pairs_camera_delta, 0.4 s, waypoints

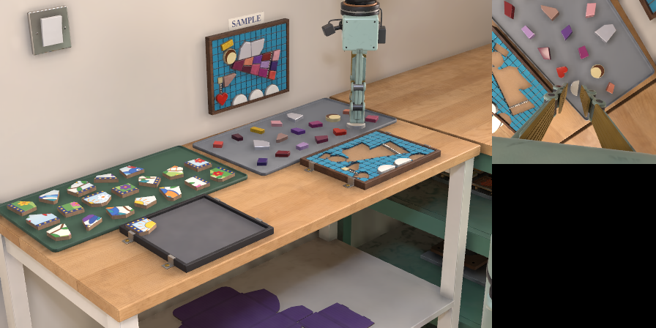R 270 -131 1994, 2 92 39, 9 -39 92, 36. Camera 723, -2 -92 -39

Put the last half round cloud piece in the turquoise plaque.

position x=-1 y=+0 z=+1 rotation rx=+0.3 ry=-0.1 rz=+0.1
